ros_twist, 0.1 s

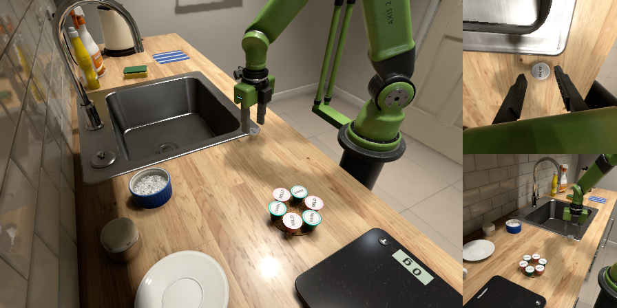R 268 -181 44, 0 0 -100, -95 -31 0, 52. Camera 591 347 457, -33 -69 -64, -89 45 -2

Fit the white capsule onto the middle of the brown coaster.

twist: {linear: {x: 0.000, y: -0.001, z: -0.039}, angular: {x: 0.00, y: 0.00, z: 0.00}}
gripper: {position: 0.052}
